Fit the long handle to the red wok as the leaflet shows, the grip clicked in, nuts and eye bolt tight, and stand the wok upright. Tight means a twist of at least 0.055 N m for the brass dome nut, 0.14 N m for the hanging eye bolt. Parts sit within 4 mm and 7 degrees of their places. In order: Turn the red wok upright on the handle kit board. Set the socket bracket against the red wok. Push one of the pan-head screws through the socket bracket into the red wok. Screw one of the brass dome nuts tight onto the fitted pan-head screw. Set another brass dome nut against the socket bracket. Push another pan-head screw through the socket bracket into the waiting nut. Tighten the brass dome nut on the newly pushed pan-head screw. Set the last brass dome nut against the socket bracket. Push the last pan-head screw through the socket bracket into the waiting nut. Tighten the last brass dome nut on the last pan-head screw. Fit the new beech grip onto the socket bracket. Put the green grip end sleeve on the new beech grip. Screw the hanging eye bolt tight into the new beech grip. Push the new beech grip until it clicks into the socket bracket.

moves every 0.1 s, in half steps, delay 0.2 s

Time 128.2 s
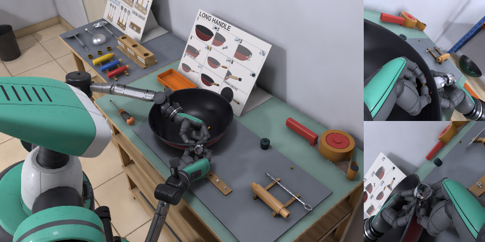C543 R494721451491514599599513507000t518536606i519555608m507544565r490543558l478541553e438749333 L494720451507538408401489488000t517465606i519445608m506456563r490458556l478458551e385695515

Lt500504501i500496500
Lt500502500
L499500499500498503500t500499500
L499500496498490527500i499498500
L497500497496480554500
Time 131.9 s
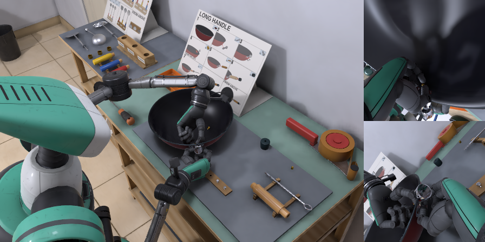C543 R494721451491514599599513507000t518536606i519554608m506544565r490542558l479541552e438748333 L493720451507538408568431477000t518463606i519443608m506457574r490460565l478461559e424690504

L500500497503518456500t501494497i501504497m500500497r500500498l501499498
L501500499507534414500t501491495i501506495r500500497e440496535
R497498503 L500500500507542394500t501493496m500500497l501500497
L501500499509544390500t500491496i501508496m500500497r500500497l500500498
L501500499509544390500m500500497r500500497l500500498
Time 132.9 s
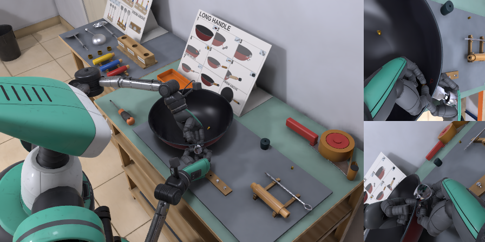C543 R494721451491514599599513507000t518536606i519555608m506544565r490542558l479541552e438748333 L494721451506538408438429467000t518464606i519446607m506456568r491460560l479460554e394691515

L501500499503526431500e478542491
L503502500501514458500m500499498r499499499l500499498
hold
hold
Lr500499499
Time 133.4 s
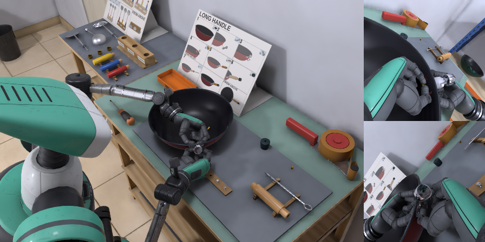C543 R494721451491514599599513507000t518536606i519555608m506544565r490542558l479541552e438749333 L494721451507538408402488487000t518464606i519445607m506456564r490459557l478459552e385697514

Lt500496498i501504498
Lt500501500i500500501r500501500
Li500499500r500501501
Lt500502500i500498500
Lt500502500i499496500
Lt500504501i499495501
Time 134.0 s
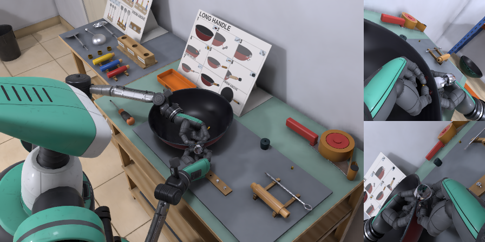C543 R494721451491514599599513507000t518536606i519555608m506544565r490542558l479541552e438749333 L494721451508538408401490487000t518465606i519446608m506455563r490459556l478458551e384698514

Lt500503500i499495501
Lt500501500
L497500497499494520500t500498500i499496501
L497500497496484551500t500498500
L497500497492474571500
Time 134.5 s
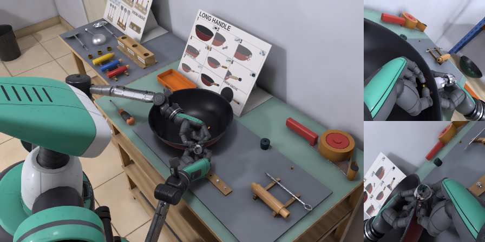C543 R494721451491514599599513507000t518536606i519555608m506544565r490542558l479541552e438749333 L494721451508538408401489487006t518469606i518442607m506455563r490459557l478458551e384698514

L497502497493466586500
L499504499493460600500
L499504499493456609500
L497502497492456612500i499499501
L497502494491456613500e605494475
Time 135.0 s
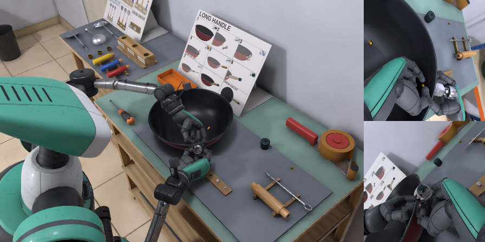C543 R493721451491514599599513507000t518536606i519555608m506544565r490542558l479541552e438749333 L494721451508537407443426466005t518467606i518440607m506455563r490459557l478458551e397693514

L497500494491458613500
L497498494491458613500i499499501
L499498496492458612500
L499498496495470579500
L499498496498488535500i499500501
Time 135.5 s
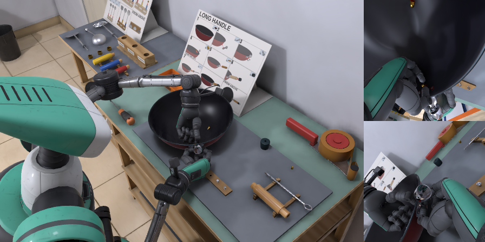C543 R493721451491514599599513507000t518535606i519554608m506544565r490542558l479541552e438749333 L493721451508537408546417470004t518467606i518440607m506455563r490459557l478458551e422692506

L497500497498498510500
hold
Lt500499500i500500501m500501506r500501504l500502505
L497500497t500495500i500504501m500501511r500501509l501503509
hold
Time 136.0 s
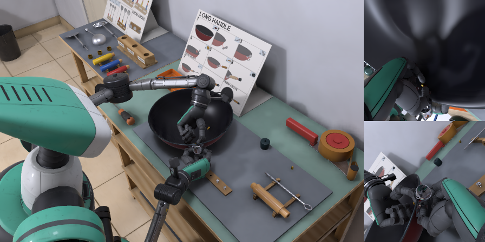C543 R493721451491514599599513507000t518535606i519554608m506544565r490542558l479541552e438749333 L493720451507538408569431477004t518467606i518441608m506455563r490459557l478458551e425692504

L497498497t500496500i501505500
Lt500501499i500501499
Lt500498498i501504498m500500499r500499499l500500499
L499498496499500499500t501494496i501507496m500500497r500500497l500500497
L499500499502512468500t501491495i502508495l501500497
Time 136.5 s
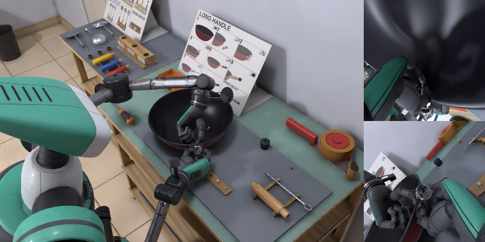C543 R493721451491514599599513507000t518535606i519554608m506544565r490542558l479541552e438749333 L493720451507538408569431477000t518464607i519445608m506457574r490460566l479461560e425693504

L499500499505530424500t501492496m500500497r500500497e447496531
L499500499507542400500t500491496i501509496m500500497r500500497l501499497
L501500499507544391500m500500497
L501500499509544390500m500500497r500500497l500500498
L500500497509544390500i502509495m500500497r500499497l500500498
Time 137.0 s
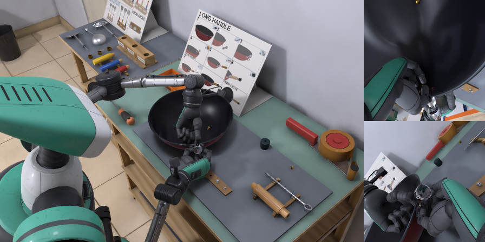C543 R493721451491514599599513507000t518535606i519554608m506544565r490542558l479541552e438749333 L493721451507538408526410465000t518464606i519445607m507456570r490460562l479461556e415692509

L502500496507544391500e405496518
L502498496507544391500m500500497r500499498l500499498
L502498496506540398500
L502498496506536410500
L501500499504530422500t501491495m500499498r499499499l500499499e472542488
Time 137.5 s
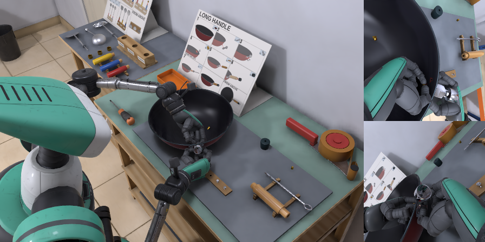C543 R493721451491514599599513507000t518535606i519554608m506544565r490542558l479541552e438749333 L493721451506538408427439470000t518464606i519446608m507456565r490459558l479460553e391693515

L501500499503518451500
hold
Lr500499499l500499499
L500500500497500500500
hold
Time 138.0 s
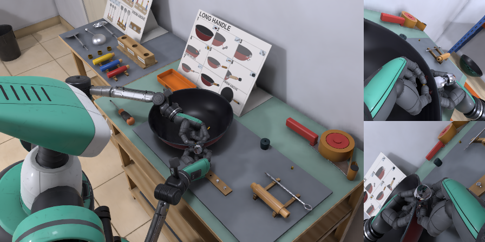C543 R494721451491514599599513507000t518535606i519554608m506544565r490542558l479541552e438748333 L494721451507539408401489488000t518464606i519446608m507455563r490458557l478459551e384699513

hold
hold
Lt501494497i501506497
Lt500499499i500501499
Lt500501500i500499500
Lt500502500i500498500
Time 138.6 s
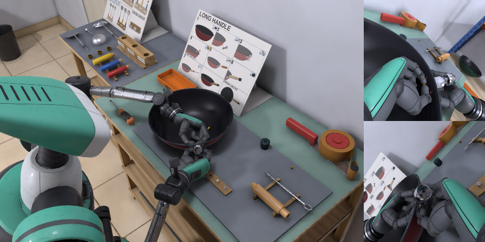C543 R494721451491514599599513507000t518535606i519554608m506544565r490542558l479541552e438748333 L494721451507538408401489488000t518464606i520446608m507455562r490457556l478458551e384699513

Lt500502500i500497500
Lt500503500i500497500
Lt500503500i499496500
Lt500501500i499496501
L500500497498496510500i499496501
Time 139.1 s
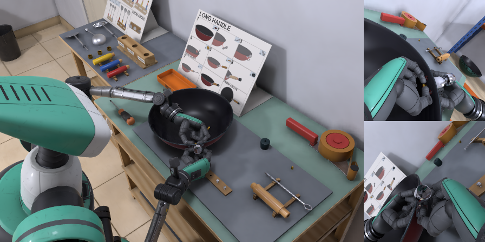C543 R493721451491514599599513507000t518535606i519554608m506544565r490542558l479541552e438748333 L494721451507538408401489488004t518468606i519443607m507455562r490457556l478458551e384699513

L497500497497486538500t500499500
L497500497495476565500i500497501
L497502497493468583500
L497502497493462597500
L499504499493458609500
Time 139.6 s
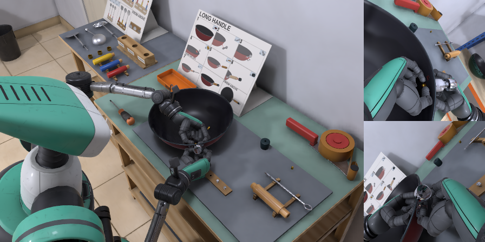C543 R493721451491514599599513507000t518535606i519554608m506544565r490542558l479541552e438748333 L493720451507537407412458477005t518467606i519440607m507455562r490457556l478458551e386695515

L497504497492456612500
L499502496492456612500i500499502
L497500494492456612500
L497498494491458613500
L497498494491458613500i499499501e592490460
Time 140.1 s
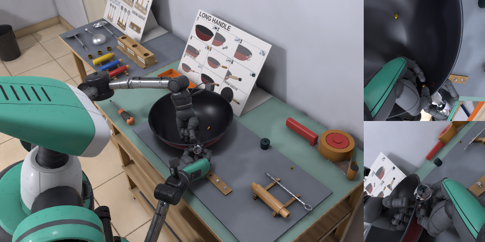C543 R493721451491514599599513507000t518535606i519554608m506544565r490542558l479541552e437748333 L493721451508537408498407463005t518467606i519440608m507455562r490457556l478458551e405695512

L497498494493466592500i499499501e567478469
L499498496496482548500
hold
hold
hold
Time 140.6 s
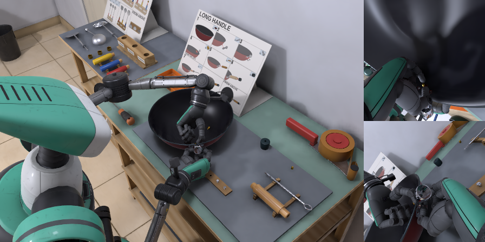C543 R493721451491514599599513507000t518535606i519554608m506544565r490542558l479541552e437748333 L493720451507538408568431477004t518467606i519441608m507455562r490457556l478458551e424692504

Lt499499500i499501501m500501508r500502507l501503506
Lt500495500i500505500m500501512r500502510l501503509
Lt500495500i500505500
Li501505500
L500500497t500501499i500501499
Lt500497497i501505497m500500498r500500499l500500499
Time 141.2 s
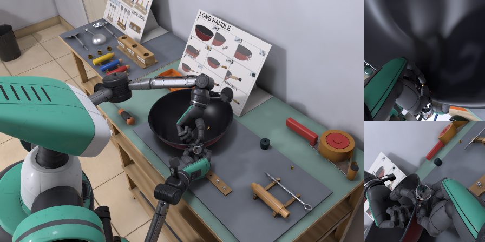C543 R493721451491514599599513507000t518535606i519554608m506544565r490542558l479541552e437748333 L493720451507538408569431477000t518464607i519444608m507457573r490460565l479461559e424692504

Lt501493495i502507495m500500497r500500497l501500497
Lt501492495i502508495m500500497
L500500497500500500500t501492496i502509495m500500497r500500497l501500497
Li501509495m500500497r500500497l500500497
Lt500492497m500500497
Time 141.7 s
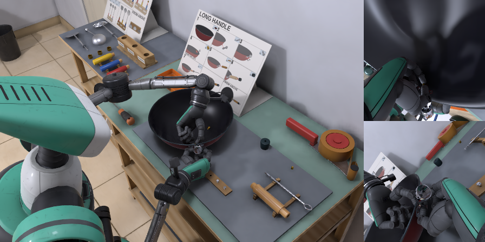C543 R494721451491514599599513507000t518535606i519554608m506544565r490542558l479541552e438748333 L492720451507538408569431477000t518464605i520445608m507456572r490460563l479461557e424692504

Lm500500497r500500497l500500498
L501500499500502497500m500500497l500499498
L500502497501514463500m500500497r500499497
L501502499505532421500
L501502499507542397500t502492496m500499497r500499498l500499498
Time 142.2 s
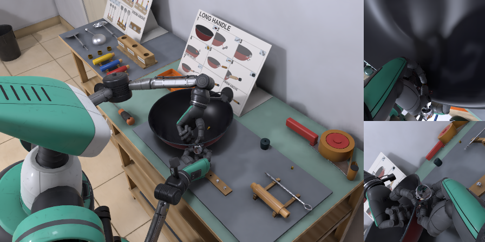C543 R494721451491514599599513507000t518535606i519554608m506544565r490542558l479541552e438748333 L493720451506538408566429475000t518463605i521445608m507456566r490460559l479460553e422692505

L501502499507544391500e410502538
L501500499509544390500
L502500496509544390500r499499499l500499499
L502498496507544391500
L502498496507544391500
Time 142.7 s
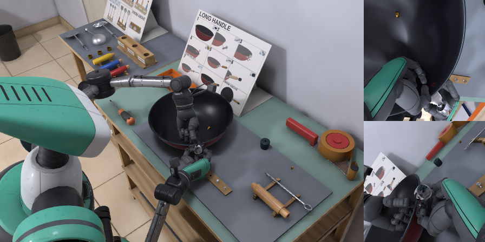C543 R494721451491514599599513507000t518536606i519555608m506544565r490542558l479541552e438749333 L493721451507538408470413462000t518464606i521446608m507455563r490459557l478459551e399693514

L502498496506540401500
L502498496505536412500
L503498497504530425500e476538489
L501500499503516453500
hold
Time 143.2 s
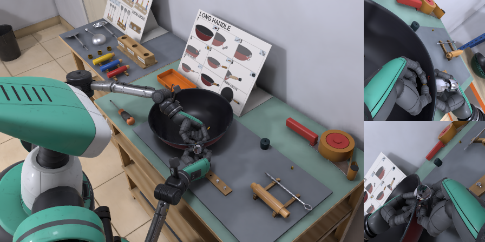C543 R493721451491514599599513507000t518535606i519555608m506544565r490542558l479541552e438749333 L494721451506538408407469481000t518464606i521446608m507455563r490458556l478458551e386695515

hold
hold
Lt501496498i499504498
Lt499500500i500501500
Lt500501500i500499500
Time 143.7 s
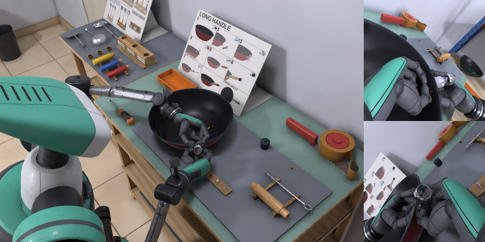C543 R494721451491514599599513507000t518535606i519555608m506544565r490542558l479541552e438748333 L494721451508539408401489487000t518464606i521446608m507455563r490458556l478458551e384699514

Lt500502500i500498500
Lt500503500i500497500
Lt500503501i500496500
Lt500502500i501496501
Lt500499500i501496501
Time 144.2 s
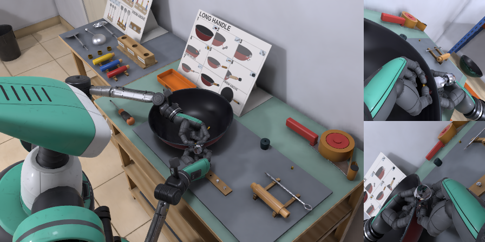C543 R493721451491514599599513507000t518535606i519555608m506544565r490542558l479541552e438748333 L494721451507538408401489487002t518467606i521445607m507455563r490458556l478458551e384699514

L499500499497494517500i501496501
L497500497494484547500
L497500497495474571500
L497502497495466588500
L500502497491460602500
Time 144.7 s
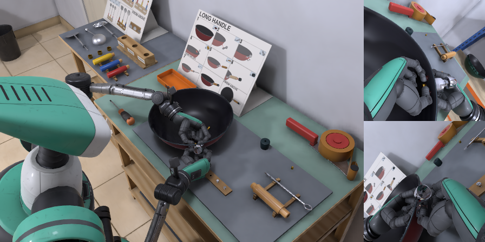C543 R493721451491514599599513507000t518535606i519555608m506544565r490542558l479541552e438748333 L493720451507537407411461478003t518466606i522441607m507455563r490458556l478458551e386695515

L499502499493456609500i499499502
L497502497494456613500
L499502496494456613500
L497500494491458613500i500499501
L497500494490458611500
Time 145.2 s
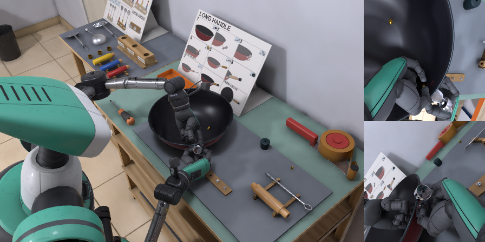C543 R493721451491514599599513507000t518535606i519555608m506544565r490542558l479541552e438748333 L493721451508538408494408462003t518466606i521441608m507455563r490458556l478458551e407695511

L497498494491458610500e586488460
L499498496495470579500
L499498496498488535500
hold
hold
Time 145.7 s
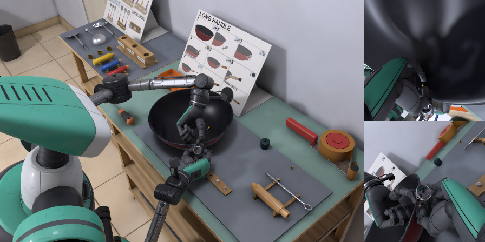C543 R493721451491514599599513507000t518535606i519554608m506544565r490542558l479541552e437748333 L493720451507538408568430476003t518466606i521441608m507455563r490458556l478458551e424693504

Lt499499500i499500500m500501505r500501505l501502504
Lt500495500i498505500m499501511r501502510l501503509e500492503
L499500496t500495500i498505500
L499498496i499505500
Lt500501499i500501499
Lt500497497i500504497m500500499r500500499l500499499
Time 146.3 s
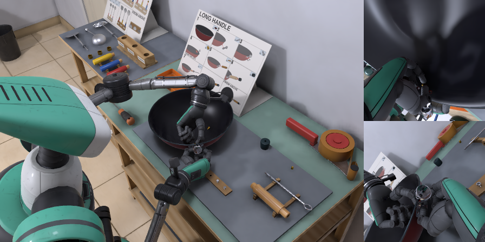C543 R493721451491514599599513507000t518535606i519554608m506544565r490542558l479541552e438748333 L493720451507538408568431476000t518464606i519444608m506457572r490460564l479461558e425692504

Lt500493496i501507496m500500497r500500497l501500497
Lt500491496i501508496l501500497
Lt501491496i502509495m500500497r500500497l501500497
Lm500500497r500500497
Lm500500497l500500498
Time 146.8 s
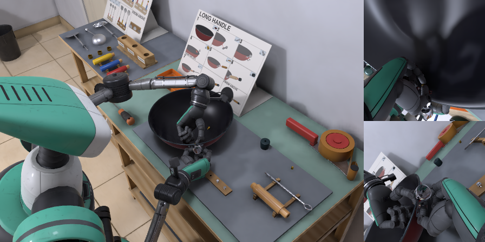C543 R493721451491514599599513507000t518535606i519554608m506544565r490542558l479541552e438748333 L493720451507538408569431477000t518464606i519445608m506456571r491460563l479461557e424692504

Lt500492496m500500497r499500497l500500498
hold
L500500497501512469500m500500497r500499497l500499498e478486515
L500502497505530424500
L500502497507542397500m501500497r500499498l500499498
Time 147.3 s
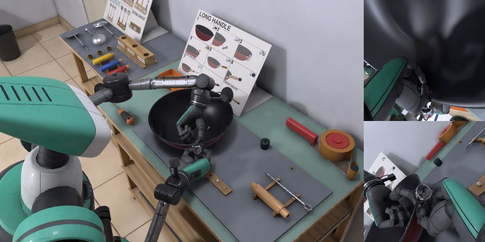C543 R494721451491514599599513507000t518535606i519554608m506544565r490542558l479541552e438748333 L493720451506538408567430476000t519463606i520445608m506456567r490460559l479461554e424692504

L500502497509544390500
L501500499509544390500m500499498r499499499l500499499
L503500497509544390500
L502500496508546388500
L502498496508546388500t500491495r500498499
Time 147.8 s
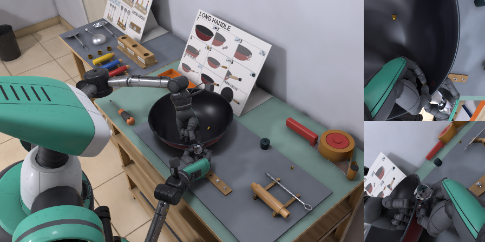C543 R494721451491514599599513507000t518535606i519555608m506544565r490542558l479541552e438748333 L493721451507538408473412462000t518464606i520445608m507456563r490459557l478459551e405692513

L502498496506542398500
L502498496507534411500
L502498496505530421500e472538491
L501498499502518449500
L501500499499506479500
